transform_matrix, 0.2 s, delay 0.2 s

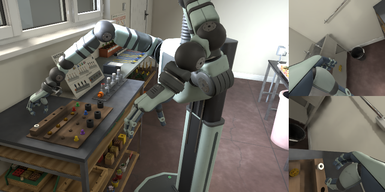R 659 -255 107, 1 -1 -100, 100 -6 2, 34, tips 13 16 104, 20 63 105, 5 62 105, -8 34 55. L 408 353 344, 0 0 -100, -100 0 0, 81, tips 13 10 103, 18 -89 104, 3 -89 105, -11 -90 102. Base. Camera 631 789 662, -40 -81 -43, -91 42 5
right matrix: 0.064 0.998 0.015 0.659 0.998 -0.064 -0.006 -0.255 -0.005 0.015 -1.000 0.107; gripper: 0.034; thumb: 0.013 0.016 0.104; index: 0.020 0.063 0.105; middle: 0.005 0.062 0.105; ring: -0.008 0.034 0.055
left matrix: -0.001 -1.000 -0.002 0.408 -1.000 0.001 -0.001 0.353 0.001 0.002 -1.000 0.344; gripper: 0.081; thumb: 0.013 0.010 0.103; index: 0.018 -0.089 0.104; middle: 0.003 -0.089 0.105; ring: -0.011 -0.090 0.102
base: 0.000 0.000 0.000

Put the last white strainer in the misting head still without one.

right matrix: 0.027 0.999 0.021 0.680 1.000 -0.026 -0.006 -0.239 -0.005 0.021 -1.000 0.082; gripper: 0.035; thumb: 0.013 0.015 0.104; ring: -0.009 0.034 0.055
left matrix: -0.001 -1.000 -0.001 0.408 -1.000 0.001 0.000 0.353 0.000 0.001 -1.000 0.344
